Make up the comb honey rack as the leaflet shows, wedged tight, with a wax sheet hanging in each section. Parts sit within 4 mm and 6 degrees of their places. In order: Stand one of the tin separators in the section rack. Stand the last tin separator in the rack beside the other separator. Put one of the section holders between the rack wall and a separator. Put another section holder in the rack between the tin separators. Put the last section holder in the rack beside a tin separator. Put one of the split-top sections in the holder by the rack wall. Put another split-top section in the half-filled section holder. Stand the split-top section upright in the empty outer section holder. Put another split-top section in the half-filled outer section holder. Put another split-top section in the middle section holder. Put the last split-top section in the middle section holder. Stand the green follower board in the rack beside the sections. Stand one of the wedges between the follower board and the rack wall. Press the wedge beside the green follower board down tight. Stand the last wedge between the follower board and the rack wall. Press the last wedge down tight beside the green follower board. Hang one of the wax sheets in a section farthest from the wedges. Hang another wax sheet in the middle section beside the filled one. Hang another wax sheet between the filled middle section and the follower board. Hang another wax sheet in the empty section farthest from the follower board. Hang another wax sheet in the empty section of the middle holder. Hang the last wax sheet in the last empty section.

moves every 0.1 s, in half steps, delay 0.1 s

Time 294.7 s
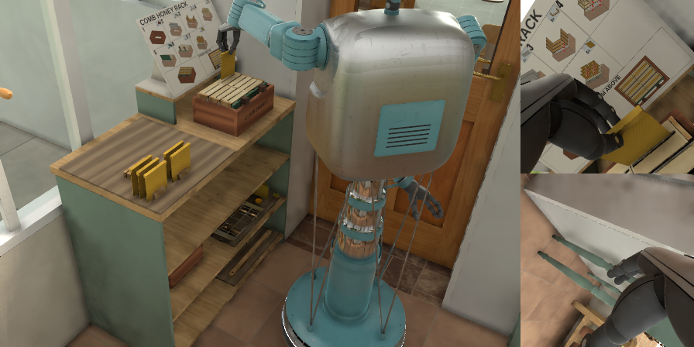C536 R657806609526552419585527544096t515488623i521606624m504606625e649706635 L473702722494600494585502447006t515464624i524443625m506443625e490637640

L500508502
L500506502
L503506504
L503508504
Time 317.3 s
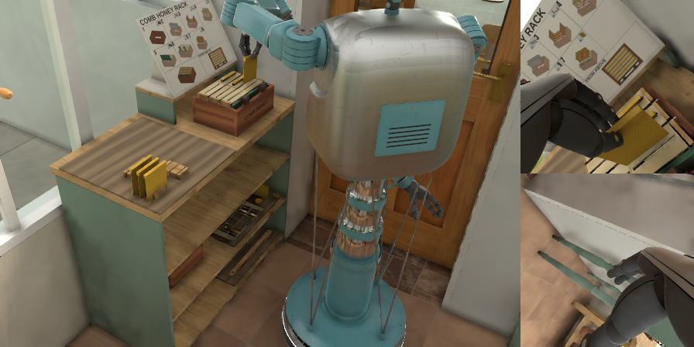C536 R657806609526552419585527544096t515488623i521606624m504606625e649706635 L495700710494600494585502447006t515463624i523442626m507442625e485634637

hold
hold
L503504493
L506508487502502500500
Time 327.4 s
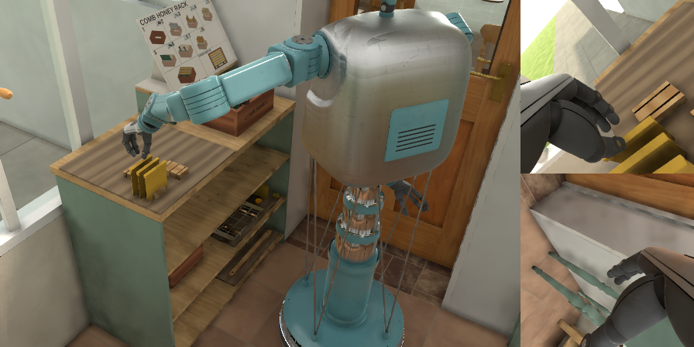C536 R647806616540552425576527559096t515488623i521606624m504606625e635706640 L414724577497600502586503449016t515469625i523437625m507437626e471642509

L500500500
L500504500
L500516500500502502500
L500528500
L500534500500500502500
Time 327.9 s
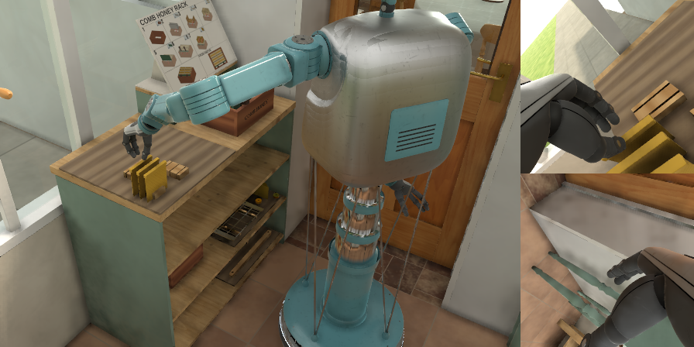C536 R647806617540552425576527559096t515488623i521606624m504606625e635706640 L414725576497600502586504449016t515469625i523438625m507437626e470642509

L500532502500500502500
L500520500
hold
hold
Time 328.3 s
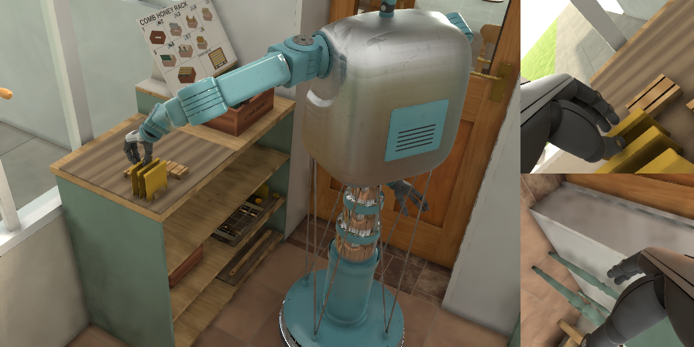C536 R647806617540552425576527559096t515488623i521606624m504606625e635706640 L413731577495600502586505449015t515468624i523438625m507437626e469644511

Lt500498500i500503500m500503500
Lt500496500i500505500m500506500
Li500505500
Lt500496500i500505500m500506500
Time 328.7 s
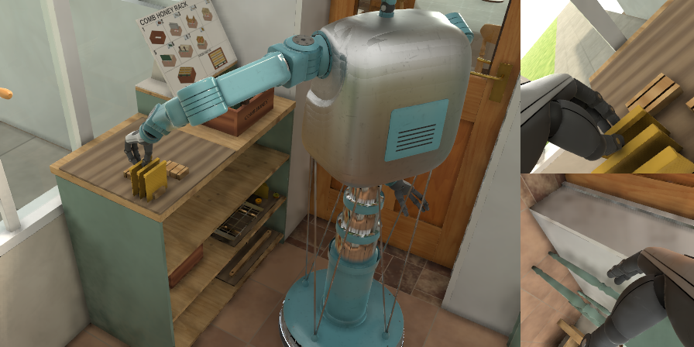C536 R647806617540552425576527559096t515488623i521606624m504606625e635706640 L414731576495600502586505449009t516465624i524441626m507441626e469644511

Lt500499500i500501500m500502500
Lt500495498i500502499m500502498
Lt501490496i499503498m499504497
Lt501488496i499504498m499505497
Lt501490497
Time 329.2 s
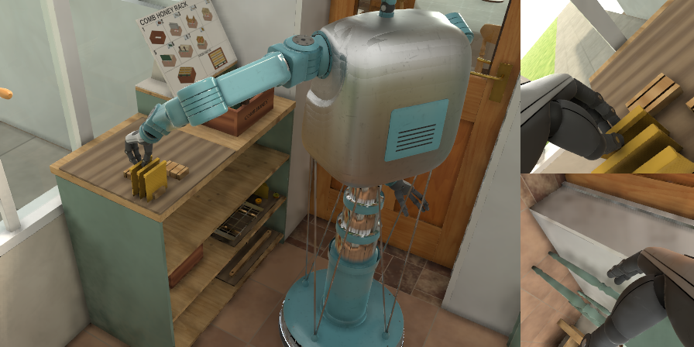C536 R647806617540552425576527559096t515488623i521606624m504606625e635706640 L414731576495600502586505449007t516464624i524442625m506442625e469644511

Li499505499
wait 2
L500496500
L502478500
L505458503
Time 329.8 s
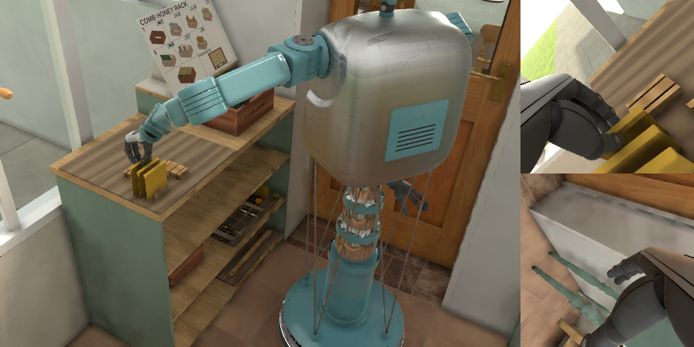C536 R647806617540552425576527559096t515488623i521606624m504606625e635706640 L414730577495600502586505449006t515464624i523443626m506443625e469644511

L513450528
L522452557
L530462584498500500500e477506530
L535472600
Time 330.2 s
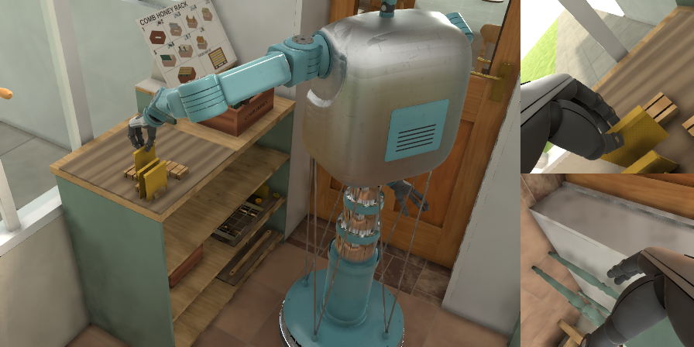C536 R647806617540552425576527559096t515488623i521606624m504606625e635706640 L417720585495600502586505449006t515464624i523442626m506443625e469642511

L537476603498500500500
L537476603498502500500
L538476605498502500500
L538476605498500500500
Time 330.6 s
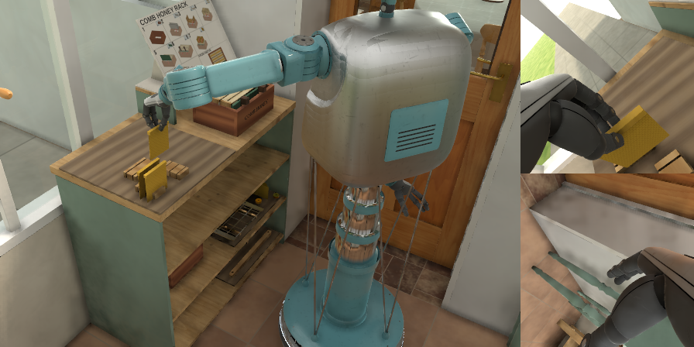C536 R647806617540552425576527559096t515488623i521606624m504606625e635706641 L425715607495600500585505448006t515464624i523442626m506443625e460642523

L537476603498500500500
L537476603498500500500e471480606
L537476603
L537474603498500502500
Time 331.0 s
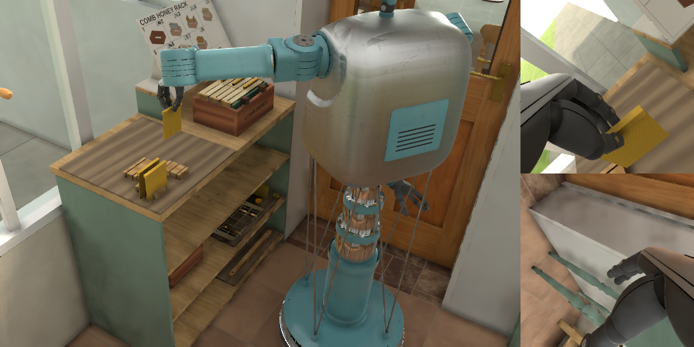C536 R647806617540552425576527559096t515488623i521606624m504606625e635706640 L433710629495600499585504448006t515464624i523442626m506443625e453639544

L539476603
L539476603498502500500
L539476603498502500500
L537476603498500500500
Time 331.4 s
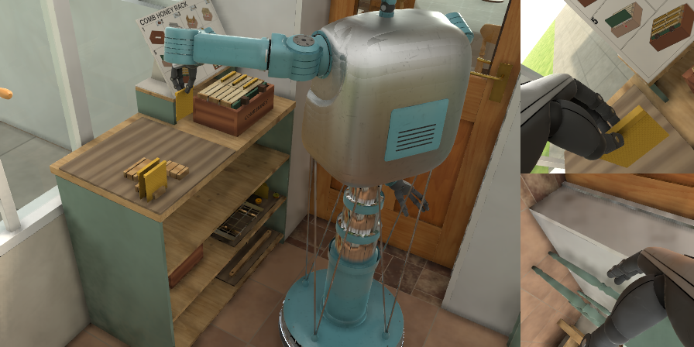C536 R647806617540552425576527559096t515488623i521606624m504606625e635706640 L441705651494600497585504448006t515464624i523442626m506443625e452635568

L537476603498500500500
L537476603e539486603
L537476603498502502500
L537476603
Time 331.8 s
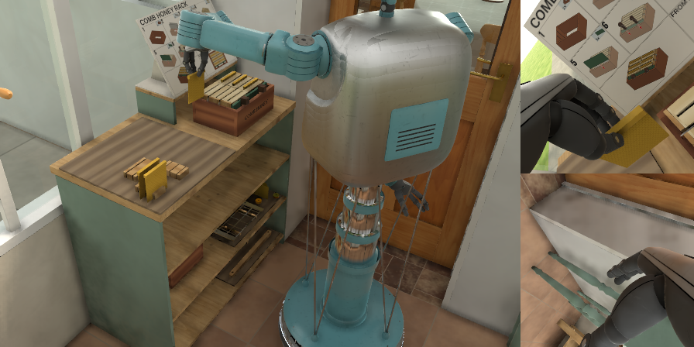C536 R647806617540552425576527559096t515488623i521606624m504606625e635706640 L449700673494600495585503448006t515464624i523442626m506443625e458632590

L539484601t500491497i499505498
L537494599500500500500
L529510580498500500500
L521520555
